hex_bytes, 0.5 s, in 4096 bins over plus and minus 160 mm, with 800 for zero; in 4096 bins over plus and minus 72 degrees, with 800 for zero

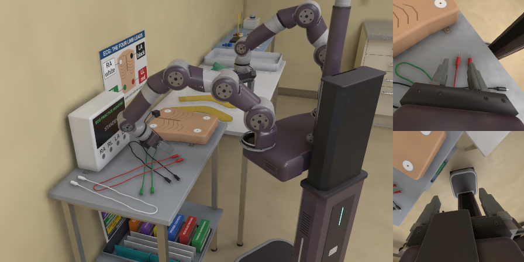R 186 607 1446, 0 100 0, 84 0 54, 94. L -128 745 1260, 61 71 35, 50 0 -87, 44. Base. Camera 805, -1 47 88, 100 1 0

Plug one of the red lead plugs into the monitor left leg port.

8008008008008008000007A18169FE7E4804822B7F800800800
